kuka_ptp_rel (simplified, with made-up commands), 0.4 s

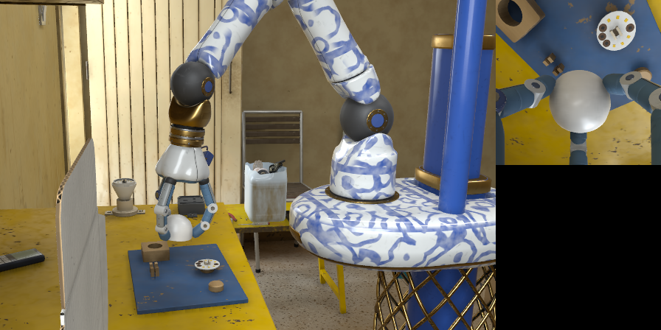R joints 2 26 26 112 -21 39 -75, 492 142 100, 13 2 -99, -36 93 -3, 52, tips 0 -32 146, 30 17 146, -30 18 146. Torso joints 554. Base. Camera 640 1083 433, -28 -93 -23, -96 28 1

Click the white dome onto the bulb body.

PTP_REL {A1 13.38, A2 -10.59, A3 0.52, A4 9.61, A5 2.44, A6 -11.36, A7 -12.60}
GRIP(36.8)
